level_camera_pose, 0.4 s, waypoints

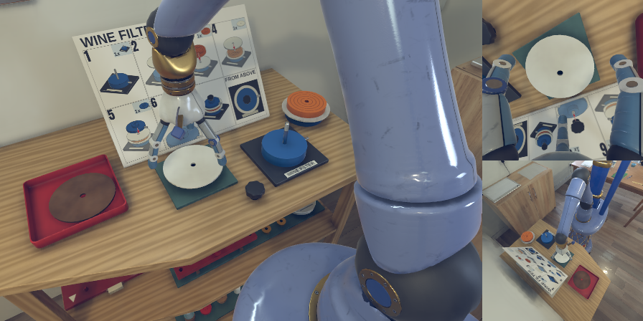R -114 441 488, -1 100 1, -90 -1 44, 142, tips 0 -82 147, 71 41 146, -70 41 146. Base. Camera 526, 0 70 71, 100 0 0
R472610372499600501410499544142t500500500i500500500m500500500 B500500500

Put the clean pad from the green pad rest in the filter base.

R473614373499600500410499544141
